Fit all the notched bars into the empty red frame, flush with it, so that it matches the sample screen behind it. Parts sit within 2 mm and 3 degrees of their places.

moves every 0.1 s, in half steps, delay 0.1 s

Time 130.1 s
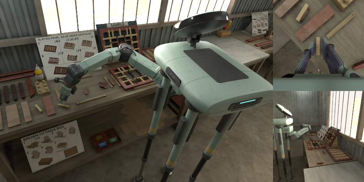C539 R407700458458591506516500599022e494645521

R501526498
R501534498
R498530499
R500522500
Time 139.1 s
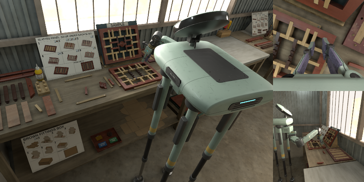C539 R537697600473595516552500585023e632667554

R543498521495464491500
R543498521498466490500
R543500521498466490500
R542500518498464490500
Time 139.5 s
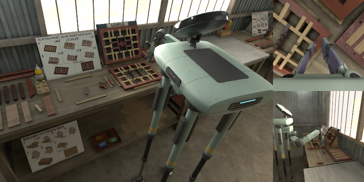C539 R546696604476597508531500595023e633667554

R543500521498464490500
R543500521498466488500e497484501
R543502521500464489500e502468494
R542502518500464489500e502472494
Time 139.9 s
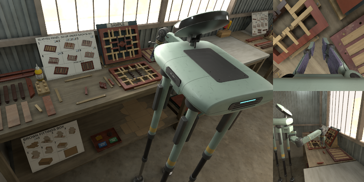C539 R555697608482598500505500600023e632666554

R544500519502466490500e500470496
R543500521502464490500e501466494
R545500521502464490500e501472494
R543502521502464490500e501472494
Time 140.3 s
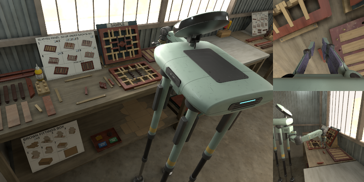C539 R565697613490599497477500597023e633659552

R542504520504466491500e501470492
R543504521506466492500e504478491
R545508521506466492500
R542510520503470493500
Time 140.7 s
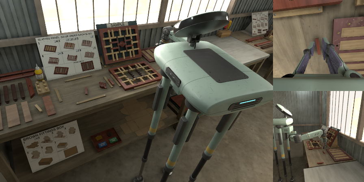C539 R574698617497600498453500588023e633654551

R529514514502480494500
R516516509503492497500
R507514505
R502508501500500500500
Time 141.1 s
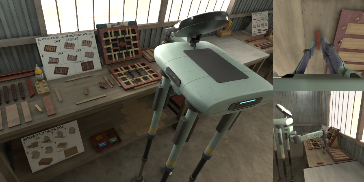C539 R580701620500600500442500582023e635655550

R500504500
hold
hold
hold
R499512497
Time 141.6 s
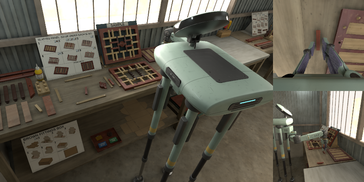C539 R580702620500600500442500582023e635655550

R499526497
R501532498500502500500
R500532500
R500524500
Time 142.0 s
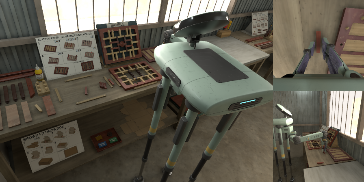C539 R580706620500600500443500582023e635657550

R500516500
R500508500
hold
hold
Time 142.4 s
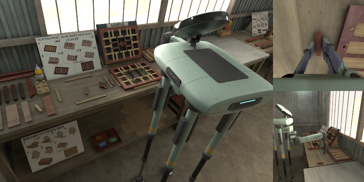C539 R580710620500600500443500582023e636659550

R500500500500500500477
hold
hold
hold
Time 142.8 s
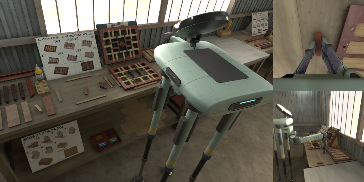C539 R580710620500600500443500582014e636659550

hold
hold
hold
hold
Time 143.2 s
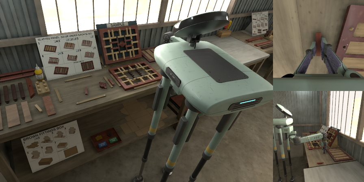C539 R580710620500600500443500582013e636659550

hold
hold
R500474500
R495448496
R474434478
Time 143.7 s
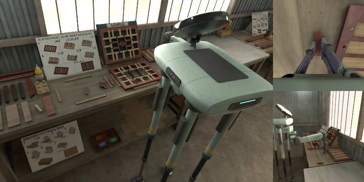C539 R580708620500600500443500582013e636658550

R448438458
R429456442500502500500
R418476432
R416490432498502499500
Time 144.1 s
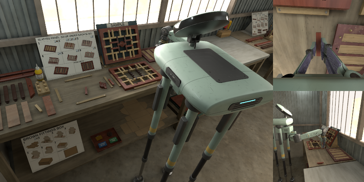C539 R568695610500600501444499583013e633650550

R413496428
R417500430499502502500
R415502429499502502500
R416506432
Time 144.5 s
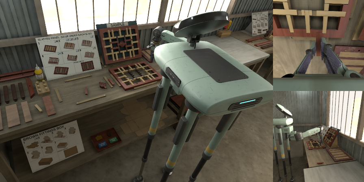C539 R552694597501600501445500583013e629648553

R423510437497502501500
R436516447
R450520459500502500500
R468522473
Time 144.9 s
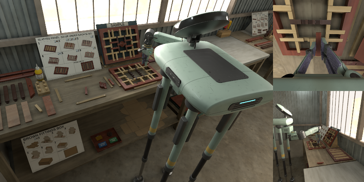C539 R535697583501600500446500584013e621646558

R482524486
R495520496499500502500
R500516500
R500510500
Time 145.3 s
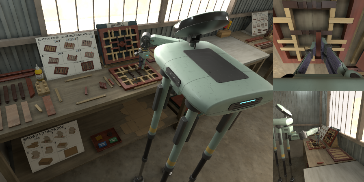C539 R531701579501600500446500584013e618647560

R500508500
R500506500
R500504500
R500502500
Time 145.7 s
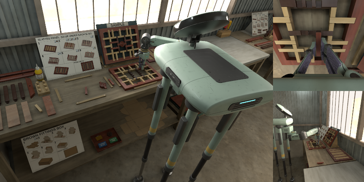C539 R531703579500600500446500584013e619648560

hold
hold
R500506500
R500510500
R500512500
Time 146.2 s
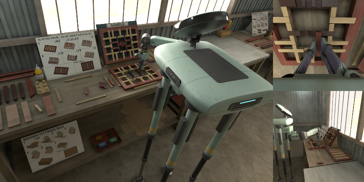C539 R530704579500600500446500584013e619648560

R500512500
R500510500
R500508500
R502510501
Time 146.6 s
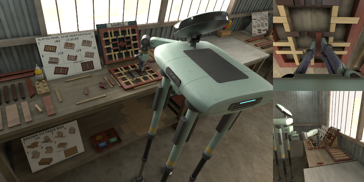C539 R530707579500600500446500584013e619649561

R502510501
R500510500
R500508500
R500504500
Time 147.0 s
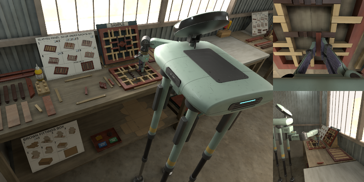C539 R531709579500600500446500584013e619650561

hold
hold
R500502500500500500510
R500502500500500500509
hold
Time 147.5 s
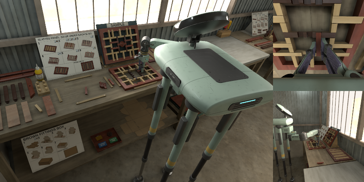C539 R531709579500600500446500584013e619650561

hold
hold
hold
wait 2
R498472499
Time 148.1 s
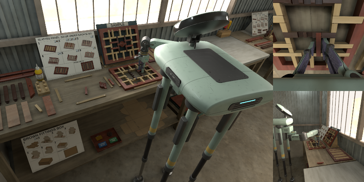C539 R531709579500600500446500584022e619650561

R492446494500498500500
R466444472500488500500
R438460447500478500500
R420474433500470500500
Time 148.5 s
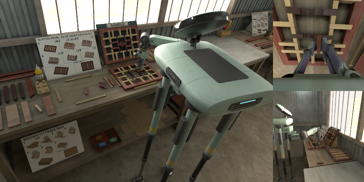C539 R526700575500600500441500581022e617646561

R417486430500468500500
R416494432500468500500
R414496431498468499500
R415498429498468499500
